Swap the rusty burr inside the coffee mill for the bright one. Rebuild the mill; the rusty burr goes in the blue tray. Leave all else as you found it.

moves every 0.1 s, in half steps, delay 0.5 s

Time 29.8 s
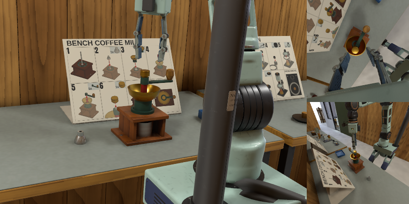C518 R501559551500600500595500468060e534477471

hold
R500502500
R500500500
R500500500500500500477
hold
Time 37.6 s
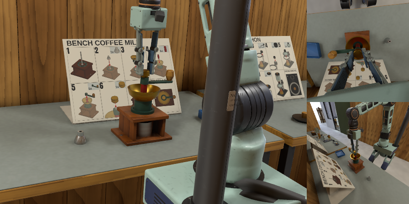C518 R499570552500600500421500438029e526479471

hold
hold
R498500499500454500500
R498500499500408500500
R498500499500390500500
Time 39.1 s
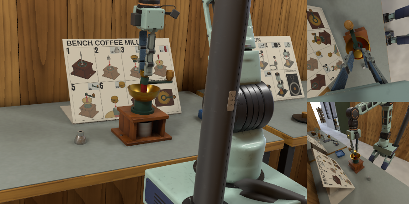C518 R499570552500600500554500416029e530478473

R500500497499390502500
R500500497499390502500
R500500497499388502500
R500500497499388502500
R500500497497390500500
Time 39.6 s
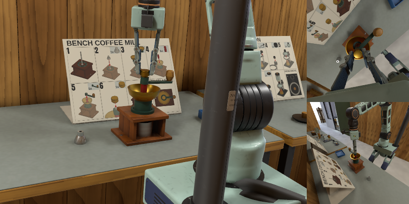C518 R498570552500600500600500504029e533478474

R501500498497390500500
R501500498497388500500
R501500498499392502500
R501500498497390500500
R500500500498388499500
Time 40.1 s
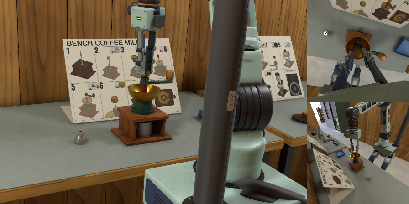C518 R498570552500600501548499588029e536478475

R500500500500388500500
R500500500500392500500
R500500500500392500500
R500500500500390500500
R500500500500398500510
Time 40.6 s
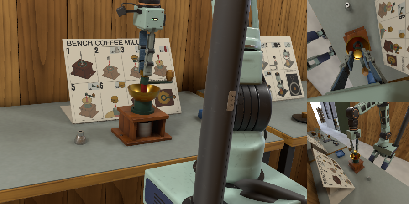C518 R498570552500600500448500586029e538479476

R500500500500436500500
hold
hold
R500500500500508500500
R500500500500546500500
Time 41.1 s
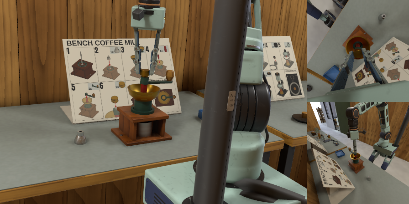C518 R498570552500600500400500500029e542479478

R500500500500588500500
R500500500500606500500
R500500500500608500500
R500500500498610499500
R500500500498610499500
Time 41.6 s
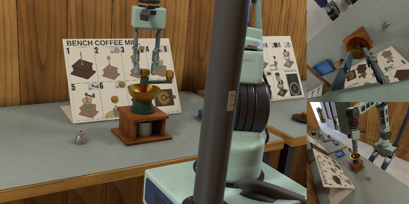C518 R498570552500600500401500488039e542479479

R500500500500610500500
R500500500500610500500
R500500500500610500500
R500500500501610498500
R500500500500610500500
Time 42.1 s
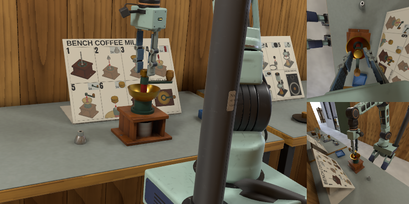C518 R498570552500600500435500576039e539479477

R500500500500612500500
R500500500498610499500
R498498499498610499500
R500500500500608500500
R502500501500610500500
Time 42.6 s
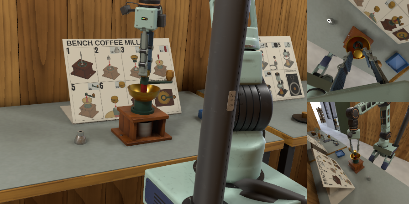C518 R498570552500600500533500594039e536478475

R500500500500610500500
R498500499500612500500
R500500500501610498500
R500500500500610500500
R500500500500610500500
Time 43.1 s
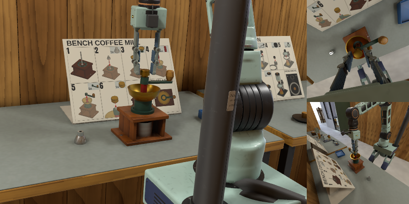C518 R498570552500600500598500520039e533478474

R500500500500610500500
R500500500500610500500
R500500500500612500500e496500499
R500500500498610499500
R500500500500608500500
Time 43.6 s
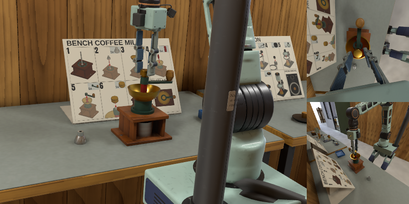C518 R498570552500600500567500426039e531478473

R500500500501610498500
R500500500500604500500
R500500500500566500500
R502500501500524500500
R500500500
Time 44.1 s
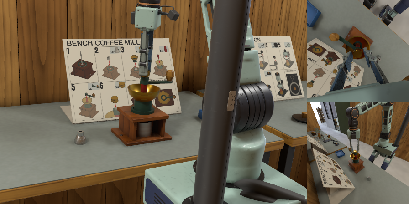C518 R498570552500600500471500404039e528478472

R500500500500500500484
hold
hold
hold
hold
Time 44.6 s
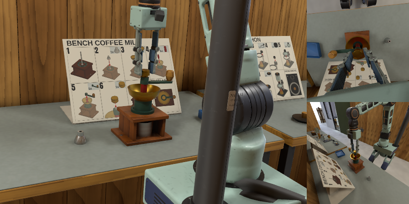C518 R498570552500600500421500438039e526479471

hold
R500500500500498500490
hold
hold
hold
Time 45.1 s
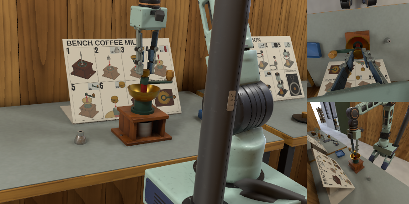C518 R498570552500600500421500438029e526479471

hold
R498500499500454500500
R498500499500408500500
R498500499500392500500
R498500499500390500500
R498500499500388500500
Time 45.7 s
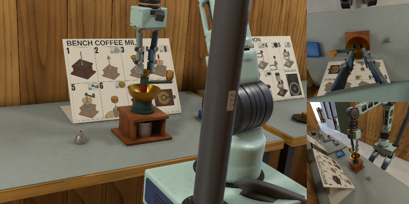C518 R498570552500600500422500437029e526479471

R498500499500388500500
R498500499500392500500
R498500499499392502500
R498500499499392502500
R498500499499388502500
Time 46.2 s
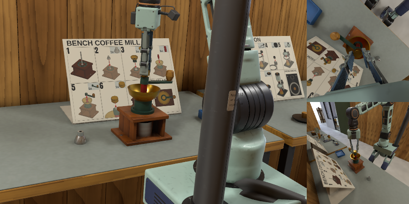C518 R499570552500600500496500400029e528478472

R498500499500388500500
R498500499500392500500
R498500499499392502500
R500500497499390502500
R500500497499390502500
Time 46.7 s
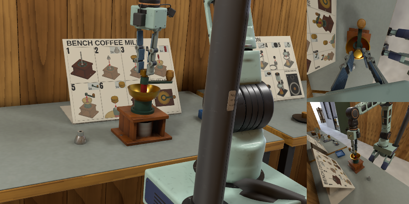C518 R498569552500600500584500445029e531478473

R500500497499390502500
R500500497499390502500
R500500497499390502500
R501500498497392500500
R501500498498388499500
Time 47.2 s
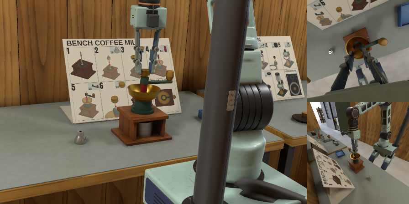C518 R498569552500600501590500544029e534478474

R501500498499388502500
R500500500499390502500
R500500500500392500500
R500500500500390500500
R500500500500388500500
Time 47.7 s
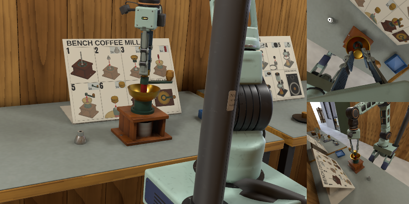C518 R498569552500600500508500600029e537478476

R500500500500388500500
R500500500500390500500
R500500500500398500510
R500500500500436500500
R500500500500478500500
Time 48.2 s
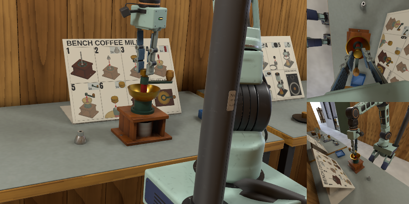C518 R498569552500600500418500558029e539479477

R500500500500496500500
R500500500500508500500
R500500500500546500500
R500500500500588500500
R500500500500606500500
